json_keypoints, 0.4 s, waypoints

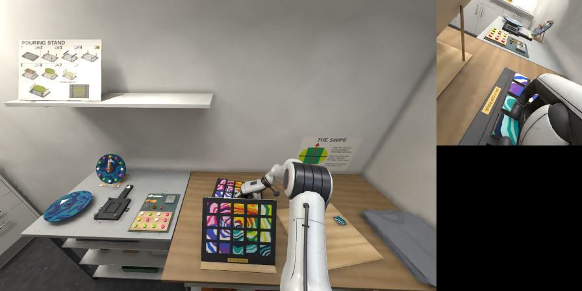R 619 5 23, -16 11 -98, 22 97 7, 22, tips 24 37 155, 24 97 157, 9 63 89, -15 61 79, -32 59 72. Base. Camera 33 159 792, 87 2 -50, 3 -100 0
{"arm": {"points": [638.6, -8.0, 140.9, 614.5, -15.5, 21.7, 623.7, 25.6, 24.7], "thumb": [24.3, 36.9, 154.7], "index": [24.1, 97.4, 156.9], "middle": [9.1, 63.5, 89.3], "ring": [-14.5, 60.9, 79.5], "little": [-31.9, 59.2, 72.2]}, "base": [0.0, 0.0, 0.000]}

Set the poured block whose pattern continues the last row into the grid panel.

{"arm": {"points": [638.5, -8.5, 140.9, 613.7, -19.1, 21.5, 624.4, 28.2, 24.9], "thumb": [23.3, 33.0, 154.8], "index": [23.6, 100.3, 156.9], "middle": [9.0, 63.8, 89.8], "ring": [-14.6, 61.0, 80.7], "little": [-31.7, 59.2, 73.4]}, "base": [0.1, -0.2, 0.000]}
